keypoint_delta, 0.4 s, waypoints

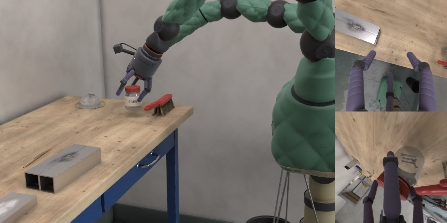R -168 486 1884, -48 76 -43, 57 64 50, 82. L -134 363 1456, -52 83 21, -31 -41 86, 78. Camera 580, -1 28 96, 100 2 0

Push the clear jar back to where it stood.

R502533529523527521477476481 L500500500
